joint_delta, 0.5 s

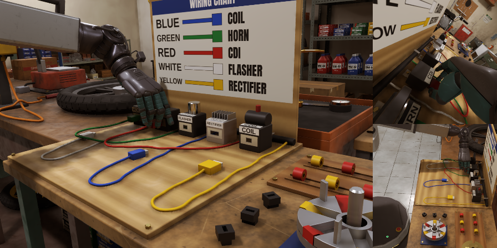R joints 15 79 186 -41 -78 104, 677 -296 32, 9 -8 -99, -31 -95 5, 39, tips 12 30 121, 19 100 120, 3 68 124, -13 55 119, -28 63 108. Torso joints 715. Camera -24 -729 237, 87 43 -26, 43 -90 -5

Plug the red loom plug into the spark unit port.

R501501511500501501485t505523490i500501500m501484494r501493496l500500500
